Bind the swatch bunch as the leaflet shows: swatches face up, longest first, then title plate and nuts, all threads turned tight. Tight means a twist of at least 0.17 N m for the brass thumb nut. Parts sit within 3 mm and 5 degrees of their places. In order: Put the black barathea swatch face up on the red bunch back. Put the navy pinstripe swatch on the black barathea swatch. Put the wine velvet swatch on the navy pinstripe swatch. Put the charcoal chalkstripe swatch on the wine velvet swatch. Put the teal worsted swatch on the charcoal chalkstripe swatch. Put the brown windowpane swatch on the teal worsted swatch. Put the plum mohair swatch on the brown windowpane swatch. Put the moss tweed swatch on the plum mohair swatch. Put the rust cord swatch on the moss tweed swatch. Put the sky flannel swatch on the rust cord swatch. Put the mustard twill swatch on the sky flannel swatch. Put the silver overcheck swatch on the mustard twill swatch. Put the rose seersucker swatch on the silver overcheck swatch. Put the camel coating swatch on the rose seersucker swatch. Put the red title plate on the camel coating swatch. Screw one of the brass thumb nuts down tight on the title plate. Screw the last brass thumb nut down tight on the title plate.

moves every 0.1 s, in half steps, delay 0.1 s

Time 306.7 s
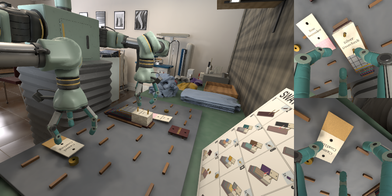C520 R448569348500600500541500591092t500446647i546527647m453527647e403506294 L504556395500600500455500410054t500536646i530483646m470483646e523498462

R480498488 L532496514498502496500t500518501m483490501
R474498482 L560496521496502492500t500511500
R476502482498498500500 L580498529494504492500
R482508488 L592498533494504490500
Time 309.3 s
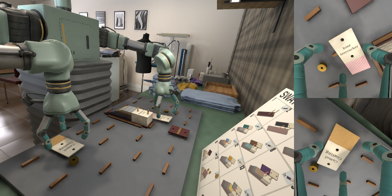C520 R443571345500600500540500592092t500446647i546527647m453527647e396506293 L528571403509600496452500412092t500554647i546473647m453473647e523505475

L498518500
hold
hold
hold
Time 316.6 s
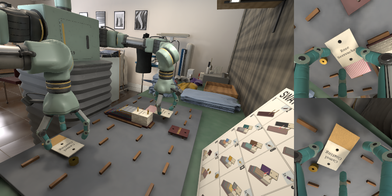C520 R443571345500600500540500592092t500446647i546527647m453527647e396506293 L527563400504600508453509412059t500539647i531480646m469480646e523496465

L492448502484498508500
L474460494488498506500
L450476487492498504500
L424490477e496516476
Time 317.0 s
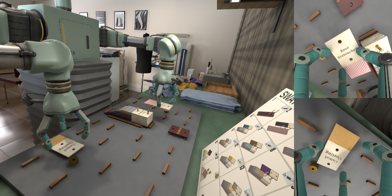C520 R443571345500600500540500592092t500446647i546527647m453527647e396506293 L523556398500600501453500412059t500539647i531480646m469480646e524494468

L408496471498498502500
L408498471500496500500
L418498477
L440502485500498500500
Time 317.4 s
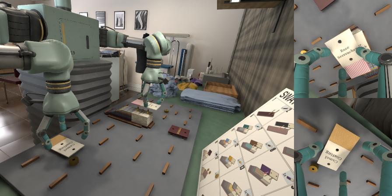C520 R443571344500600500540500592092t500446647i546527647m453527647e396506293 L507556393500600500455500411059t500539647i531480646m469480646e523496461

L462504492
L484504498
hold
hold
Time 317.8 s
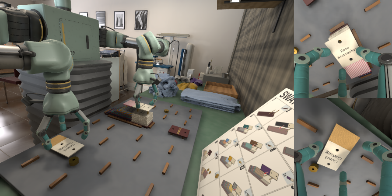C520 R443571345500600500540500592092t500446647i546527647m453527647e397506293 L503557391500600500455500411059t500539647i531480646m469480646e522498459

L498498502
hold
R498498502
R500508502
R500518500 L500500504
R500522500 L500504504
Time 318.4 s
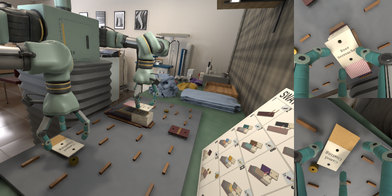C520 R443573344500600500540500592092t500446647i546527647m453527647e396507293 L502557391500600500455500411059t500539647i531480646m469480646e522498459

R500520500 L500508504
R500512502 L498512502
L498514502
L500512502
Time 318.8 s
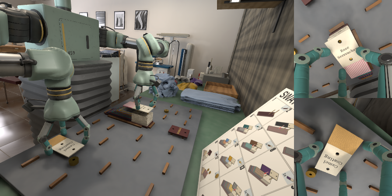C520 R443576344500600500540500592092t500446647i546527647m453527647e396509293 L502559391500600500455500411059t500539647i531480646m469480646e522499459

hold
L498502502
hold
hold
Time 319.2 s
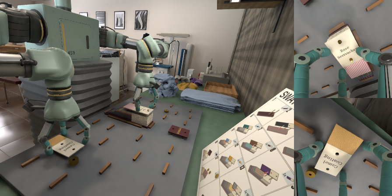C520 R443576344500600500540500592092t500446647i546527647m453527647e396509293 L502560391500600500455500411059t500539647i531480646m469480646e522500459

R498498502 L500500502
L500500504
L498502504
L498508504
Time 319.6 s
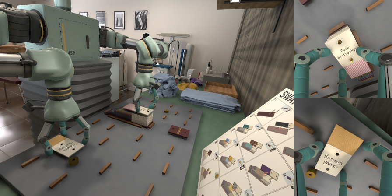C520 R443576344500600500540500592092t500446647i546527647m453527647e396509293 L502561391500600500455500411059t500539647i531480646m469480646e522500459

L498514502
L500512502
hold
hold
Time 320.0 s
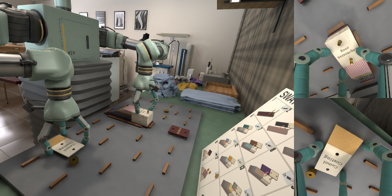C520 R443576344500600500540500592092t500446647i546527647m453527647e396509293 L502563391500600500455500411059t500539647i531480646m469480646e522502459

hold
Rt500508500i493496500m507496500 Lt500498500i500502500m500502500
R500500502t500512500i490494500m510494500 L498496502t500505500i506498500m494498501
R500498502t500512500i490494500m510494500 L498494502t500512500i513494501m487494501
Rt500503500m510494500 L498492502t500514500i515493501m485493501
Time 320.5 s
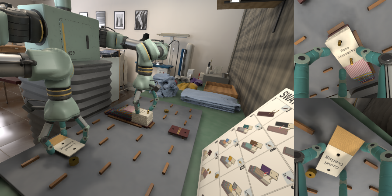C520 R443576344500600500540500592078t500453647i541524647m460524647e396509293 L502563391500600500455500411069t500544647i536479647m465479647e522502459

R500494502t500502499i497498499m502498499 L500482502m489494500
R500492502t500505499i496496499m503496499 L500470504
R498484504t500507499i498496499m499498499 L510460510500504500500
R500474504t500508499i497495499m502496499 L520458522500508500500
